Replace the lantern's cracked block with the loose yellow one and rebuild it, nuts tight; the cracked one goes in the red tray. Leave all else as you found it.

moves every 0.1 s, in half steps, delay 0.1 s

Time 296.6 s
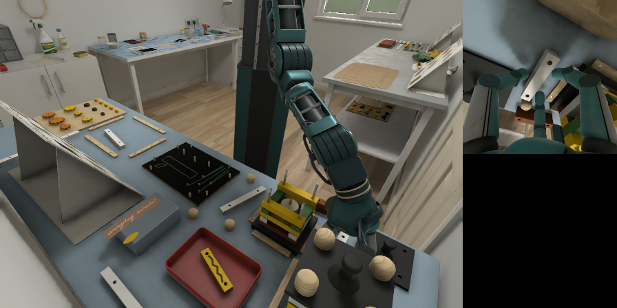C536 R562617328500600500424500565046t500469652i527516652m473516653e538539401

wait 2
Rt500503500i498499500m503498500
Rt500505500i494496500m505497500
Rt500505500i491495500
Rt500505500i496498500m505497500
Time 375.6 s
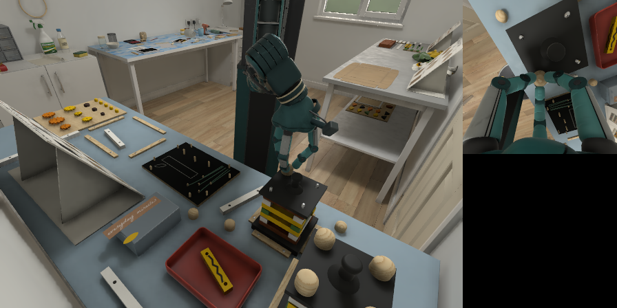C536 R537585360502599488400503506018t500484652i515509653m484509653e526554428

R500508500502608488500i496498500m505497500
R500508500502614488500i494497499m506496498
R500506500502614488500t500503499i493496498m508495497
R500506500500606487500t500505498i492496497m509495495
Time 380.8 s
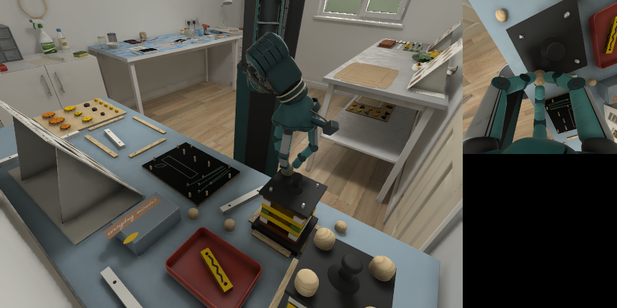C536 R537585360502599487400502500017t500483653i514508653m485508653e526554428

R500510500503590491500i499500499m502499500
R500508500503610486500t500502499m503498500
R501508498503612486500t500503499i497498498m504497500
R500508500500614487500t500504499i496497498m505497500
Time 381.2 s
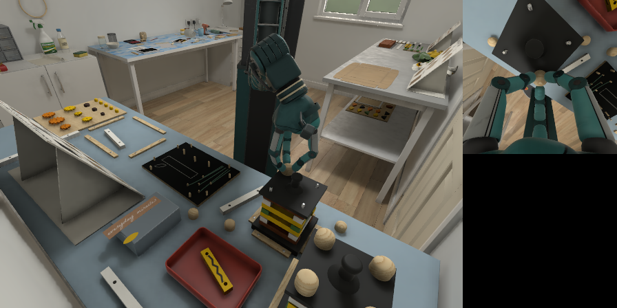C536 R537585361502599489420508559018t500483653i515509653m485509653e527556436

R500506500500606487500t500505499i494497498m507496499
R500496500499566491500i493496497m508495497
R500490500499518497500
R498492499498460506500
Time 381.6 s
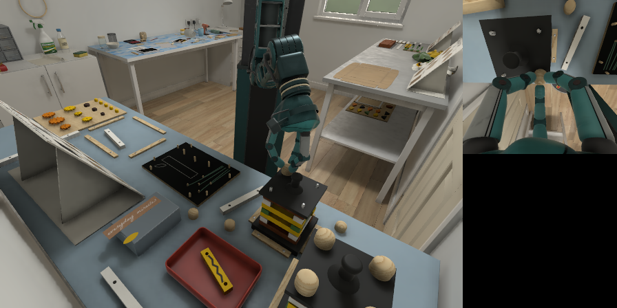C536 R537585361502599488467512594014t500484653i513508652m487508654e529557444

R498496499498414512500t500498499i501501501m497502498
R499498497497394514500t500495500i504502503m494503499
R499500497498390512500t500494500i506503503m492505499
R499500497500390513500t500499501i502501501m497502501
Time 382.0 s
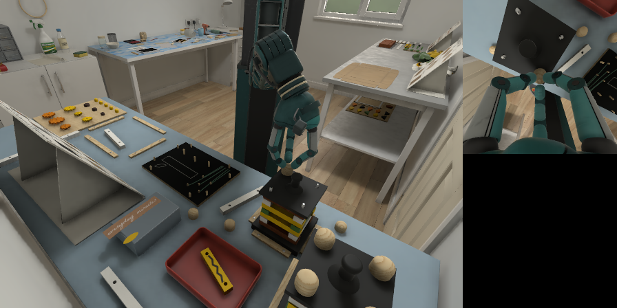C536 R537584361501599488418508556016t500483652i514508653m486508651e528557438

R501498498500398513500i499500499m501499501
R501498498500434506500
Rt500501500
hold
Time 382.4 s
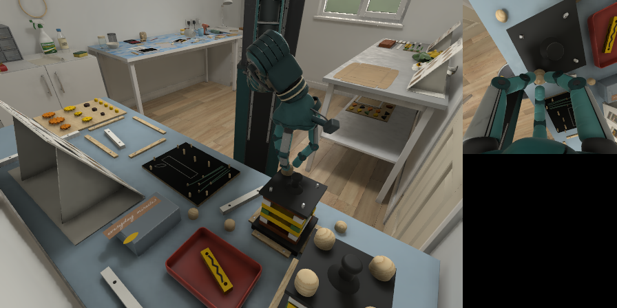C536 R537584360501599487400501501018t500483653i515508653m485509652e526554428

hold
R500510500
R501518498500508500500
R501514498502546494500
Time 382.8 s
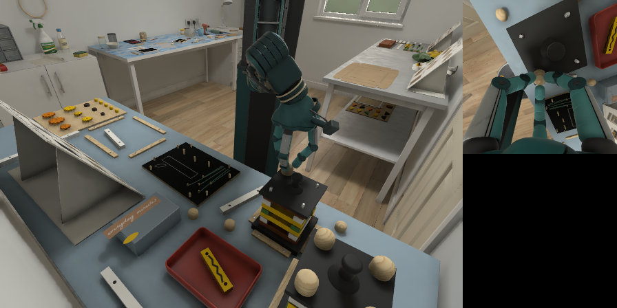C536 R537585361502599488400502501017t500483653i514508653m486508652e526554428

R500510500502588490500t500502500i499499500m501499501
R500508500500608487500t500503499i498499500m503498501
R500508500500612487500t500504499i497498500m504497501
R500508500503612486500t500505498i496498499m507496499
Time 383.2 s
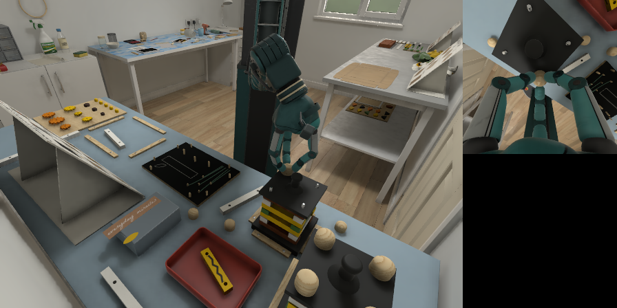C536 R537585360501599488414507551019t500483653i515509653m484509654e528556436

R500506500500604487500t500506498i495497499m509495497
R500498500498566493500t500507497i494497498m510494494
R499490502499516497500
R499492502501458504500
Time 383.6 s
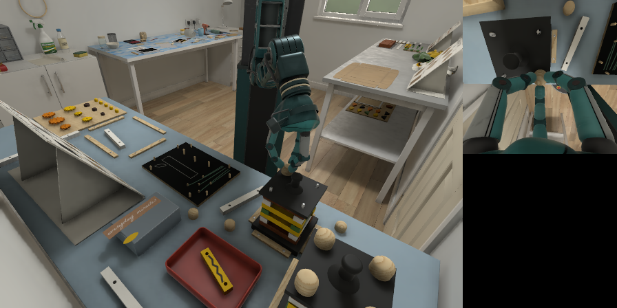C536 R537585361501599488468512594014t500486652i514508653m487508653e529557444

R500496500498414510500t500495502i501500499m497502500
R499498497497394514500t500489504i503502500m492504502
R499500496497388514500t500494502i506503500m490506503
R501500498500388513500t500499500i502501500m497502501
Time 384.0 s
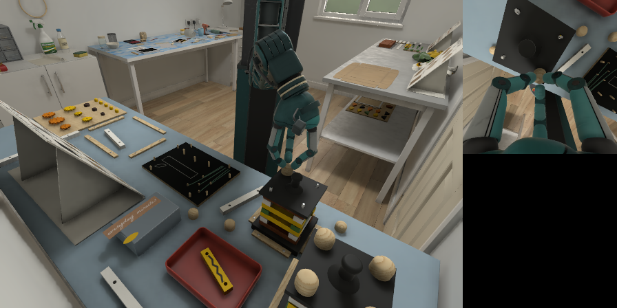C536 R537584361501599488418508557017t500482654i513508652m486508652e528557439

R501500498500396511500t500503499m501499500
R501508498500434506500
R501516498500484500500i499499501
R500514500502542494500m502499500
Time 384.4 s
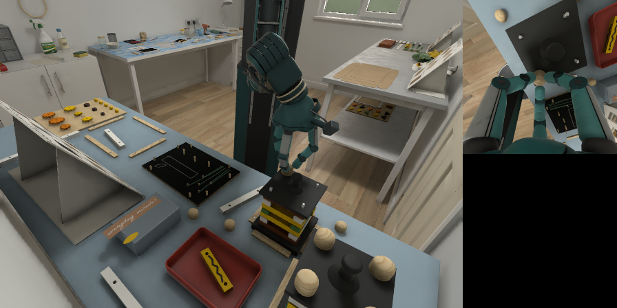C536 R537585360501599488400502501018t500483653i515509652m485509653e526554428

R500510500503588491500t500502500m503498500
R500508500502610488500t500503499i497498500m506497499
R500506500501614485500t500504498i495497499m508495498
R500506500501612485500t500505498i493496498m510494497
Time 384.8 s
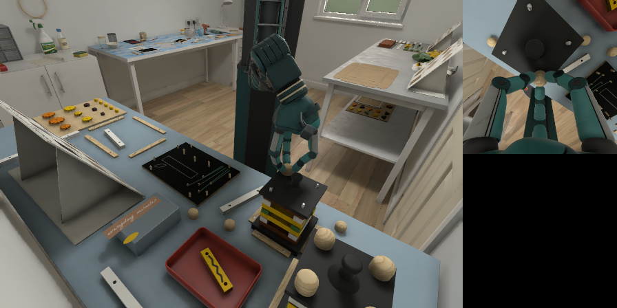C536 R537586360501599488420508560019t500483653i516509653m484509654e528556436

R500506500500604487500t500506497i492495497m511494495
R500496500501568492500t500507497i491495496m512493493
R500490500499518497500
R500492500498460506500
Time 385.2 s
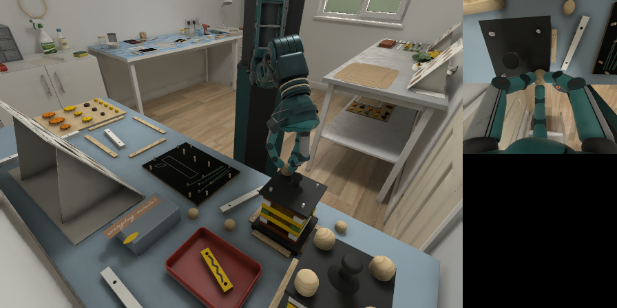C536 R537584361502599489468511594012t500486652i513507653m488507652e529557444

R501496498498414510500t500495502i502501500m496502501
R499498496498394512500t500490504i504502500m491505503
R499500496498390512500t500494503i507504501m486508505
R501500498498388512500t500499500i503502501m495503502
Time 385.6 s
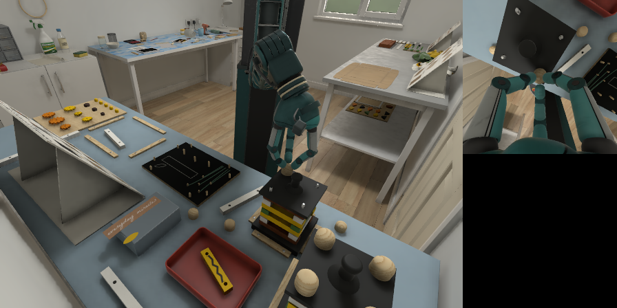C536 R537584361501599488418508557017t500482653i514508652m485508652e528557438

R501500498500396513500t500503499i500500501m502499500
R501508498500434506500i498499500
R501516498500484500500m504498499
R500514500502544494500m503498499
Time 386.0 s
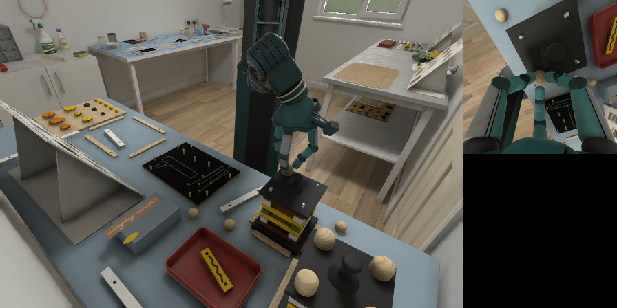C536 R537585360502599488400502500019t500484653i515509653m484509653e526554428

R498508499503590491500i498499500m506497498
R498506499502608488500t500502499i496498499m508495496
R500506500501612485500t500504498i494497498m511494495
R500506500501614485500t500505498i493496497m512493494
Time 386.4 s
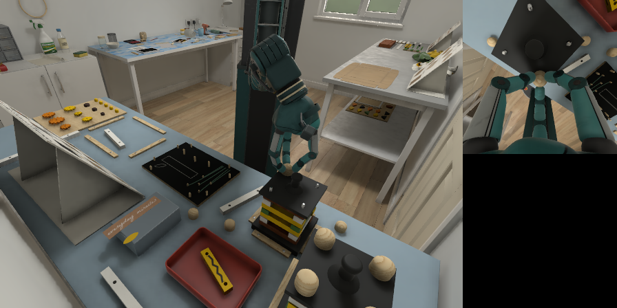C536 R537586360501599488420508559019t500483653i516509653m484509653e527556436

R500504500500606487500t500507498i491495497m514492493
R500494500501568492500t500508497i490494496m515491492
R500486500499518497500
R500490500498460506500
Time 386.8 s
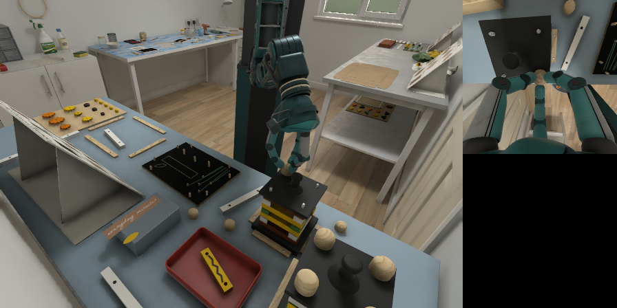C536 R537585361502599489468511594012t500485652i513508653m488507652e529557444

R499496497498414510500t500495502i502501500m495503502
R499500496498394512500i505503501m488507506
R501500496498390512500t500495502i509505502m490506505
R501502498498388512500i504502501m492504503
